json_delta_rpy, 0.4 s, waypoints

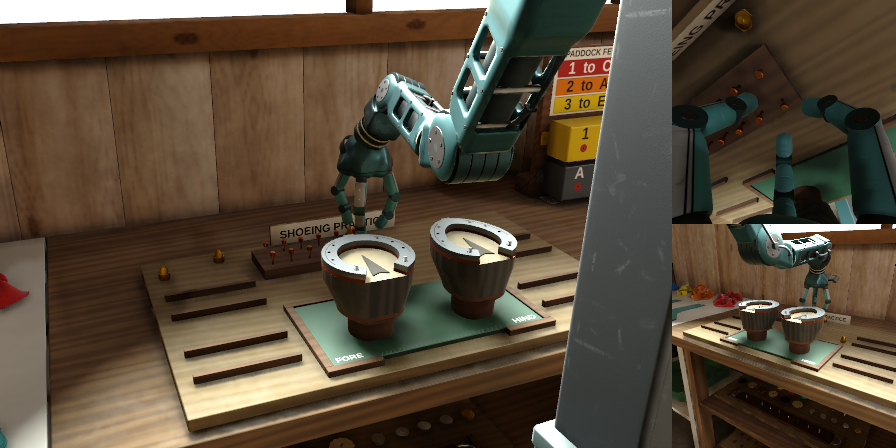R 593 -43 961, -1 0 -100, -90 -43 1, 46, tips 0 -38 152, 24 14 153, -24 14 153. Base. Camera -417 442 1417, 85 -36 -38, -39 -92 0

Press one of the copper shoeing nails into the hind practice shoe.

{"arm": {"position": {"x": 0.8, "y": 0.6, "z": -0.6}, "rotation": {"roll": -0.1, "pitch": -0.5, "yaw": 0.0}, "grip": 0.14, "thumb": {"thumb_x": 0.0, "thumb_y": 18.1, "thumb_z": 0.0}, "index": {"index_x": -9.3, "index_y": -5.4, "index_z": -0.9}, "middle": {"middle_x": 9.3, "middle_y": -5.4, "middle_z": -0.9}}, "base": {"forward": 0.2, "left": 0.0, "turn_left": 0.0}}
